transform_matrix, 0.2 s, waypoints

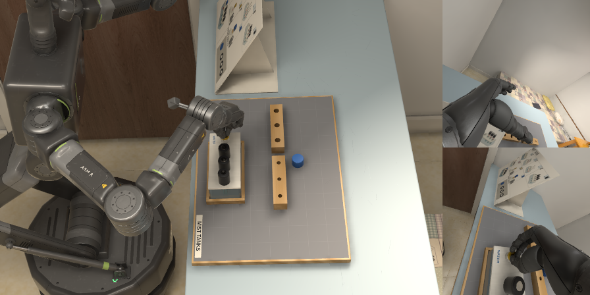R 491 -126 110, 1 0 -100, 47 88 1, 0, tips 14 38 124, 24 56 125, 6 49 122, -10 41 58, -21 40 53. L 571 214 415, 20 -95 -24, -97 -22 5, 96, tips 15 12 123, 21 -106 124, 4 -106 125, -13 -107 122, -28 -104 102. Base. Camera 559 -1422 1637, -4 63 -77, 100 -2 -7
right matrix: -0.883 0.469 0.006 0.491 0.469 0.883 0.004 -0.126 -0.004 0.006 -1.000 0.110; gripper: 0.000; thumb: 0.014 0.038 0.124; index: 0.024 0.056 0.125; middle: 0.006 0.049 0.122; ring: -0.010 0.041 0.058; little: -0.021 0.040 0.053
left matrix: 0.103 -0.974 0.200 0.571 -0.224 -0.219 -0.950 0.214 0.969 0.053 -0.241 0.415; gripper: 0.096; thumb: 0.015 0.012 0.123; index: 0.021 -0.106 0.124; middle: 0.004 -0.106 0.125; ring: -0.013 -0.107 0.122; little: -0.028 -0.104 0.102
base: 0.000 0.000 0.000

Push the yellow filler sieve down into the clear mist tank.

right matrix: -0.883 0.468 -0.004 0.492 0.468 0.883 0.001 -0.126 0.004 -0.001 -1.000 0.109; thumb: 0.016 0.048 0.121; index: 0.023 0.053 0.124; middle: 0.006 0.050 0.123; ring: -0.010 0.041 0.057; little: -0.021 0.041 0.052
left matrix: 0.105 -0.974 0.200 0.573 -0.226 -0.219 -0.949 0.214 0.969 0.055 -0.243 0.415
